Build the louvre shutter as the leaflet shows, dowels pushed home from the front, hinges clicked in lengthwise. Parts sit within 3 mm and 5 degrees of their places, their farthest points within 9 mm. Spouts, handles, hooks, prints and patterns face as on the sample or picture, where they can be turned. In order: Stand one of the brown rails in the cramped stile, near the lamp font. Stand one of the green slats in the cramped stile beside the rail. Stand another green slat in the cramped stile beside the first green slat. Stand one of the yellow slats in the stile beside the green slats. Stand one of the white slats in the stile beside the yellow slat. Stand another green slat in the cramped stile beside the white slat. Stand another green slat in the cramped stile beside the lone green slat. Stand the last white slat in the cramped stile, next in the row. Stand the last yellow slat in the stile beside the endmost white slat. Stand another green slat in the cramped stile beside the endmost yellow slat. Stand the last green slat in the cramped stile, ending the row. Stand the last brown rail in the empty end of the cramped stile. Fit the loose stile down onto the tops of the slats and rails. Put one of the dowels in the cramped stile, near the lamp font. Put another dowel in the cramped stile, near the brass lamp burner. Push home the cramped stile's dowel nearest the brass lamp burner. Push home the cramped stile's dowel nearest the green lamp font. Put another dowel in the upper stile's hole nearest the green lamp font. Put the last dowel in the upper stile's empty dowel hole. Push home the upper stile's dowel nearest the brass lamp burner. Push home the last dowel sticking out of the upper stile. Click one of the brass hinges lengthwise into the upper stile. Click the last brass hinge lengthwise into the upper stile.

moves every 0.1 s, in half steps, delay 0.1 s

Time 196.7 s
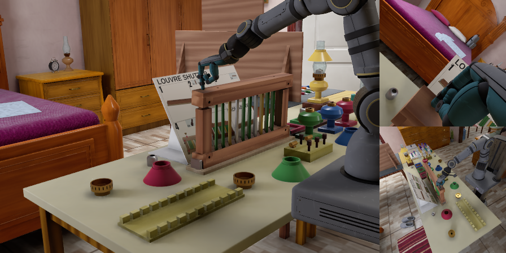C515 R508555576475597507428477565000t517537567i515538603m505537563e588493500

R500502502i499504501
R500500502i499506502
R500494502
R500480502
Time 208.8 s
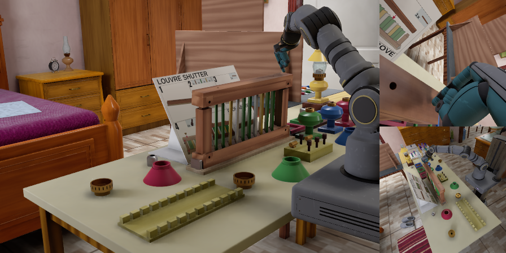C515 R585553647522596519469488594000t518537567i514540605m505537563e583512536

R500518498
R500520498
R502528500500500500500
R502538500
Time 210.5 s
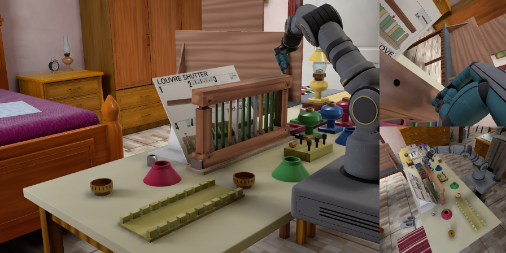C515 R585553646521595523470484594000t518537567i515539604m505537563e582511534

R463440464502500500500i500501500e479478464
R465452467i499502501
R476472476i500501500
Ri500501501
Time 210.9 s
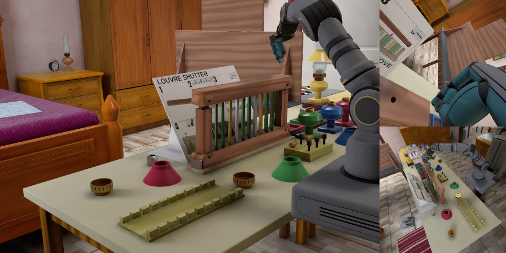C515 R579543641521595524470483594000t518537567i515540604m505537563e580507528

R496498498
Ri500499500
Ri499500500
R500500500
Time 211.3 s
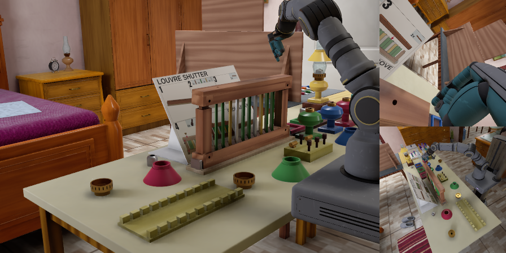C515 R578542640521595524470483594000t518537567i515540604m505537563e579506527

Rt500500507i499508502m500500503
Rt498493525i500522504m499503518
Rt496473536i502538502m499521535
Rt496457530i505539500m500541538
Rt497460515i504527497m501549525
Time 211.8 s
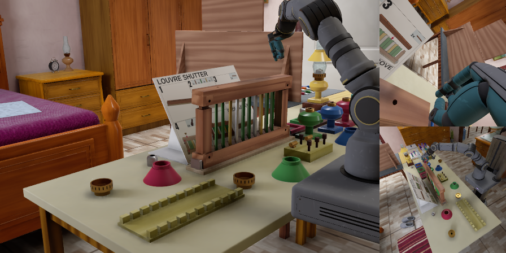C515 R578542640521595524470483594016t515526596i515564609m504544588e579506527

Rt499473501i502518496m501532509
Rt500487498i503511497m501520501
hold
hold
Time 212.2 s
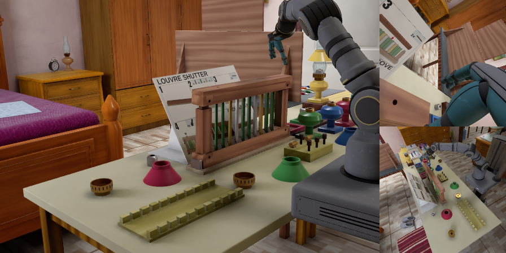C515 R578542640521595524470483594081t513491604i519586605m505586605e579506527

hold
R483502486496494502500t500508502i500497501m500498500
R465504469491486505500t500510501i500491501m500492500
R445506449487476511500i500488501m500488500
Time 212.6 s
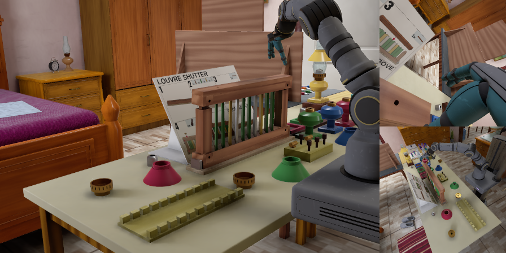C515 R577543639520595523468484593081t513492604i520588605m505589605e579506527

R432508435485468513500t499505500i500490500m500489500
R424508429483464514500t499505500i500497500m500495500
R421510426481462514500t500505501
R421510426481464514500t500514500i499496500m500495499
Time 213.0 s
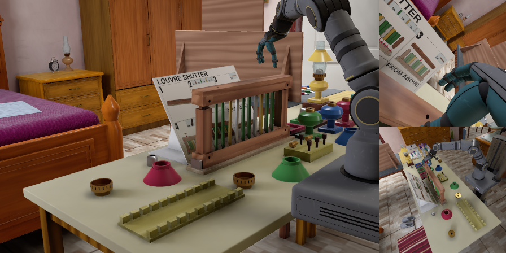C515 R565544628509598517453489587064t513501604i520577606m505577605e582501521

R420512428481464514500t500503500i500499500m500498500
R426516435483466514500t500510500i500495500m500494500
R437522444483470512500t500494500i500501500m500501501
R457530462487480509500m500502500
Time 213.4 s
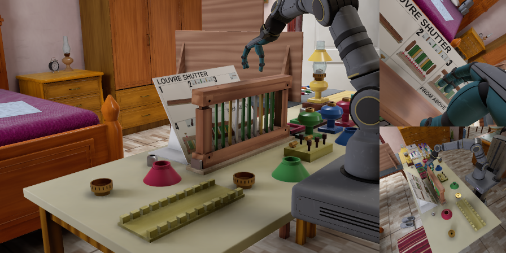C515 R551546615498600508436493576052t513509605i520574606m505573605e585498517

R476532478493488505500m500503500
R489526491
hold
hold
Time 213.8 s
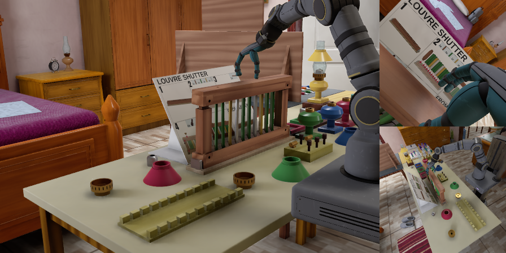C515 R546551611495600503431494572060t513503605i520575606m505576605e585498517

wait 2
R502508500498500500500
R502520500
R502536500
R500544502
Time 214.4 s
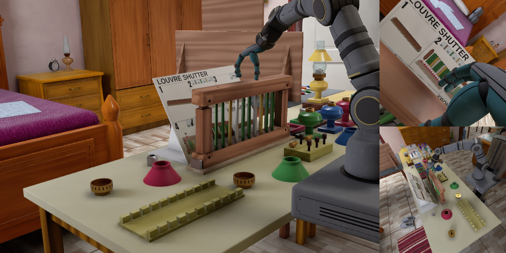C515 R546553611495600503431494572060t513503605i520575606m505576605e585498517

R500544502
R500536500
R502524500
hold
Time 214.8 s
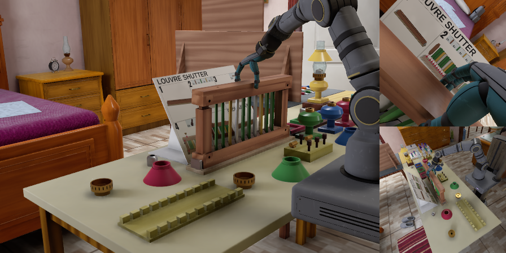C515 R546560611495600503431494572060t513503605i520575606m505576605e584499518

hold
Rt500501500i500499500m500497500
Rt500503500i500497500m500495500
hold
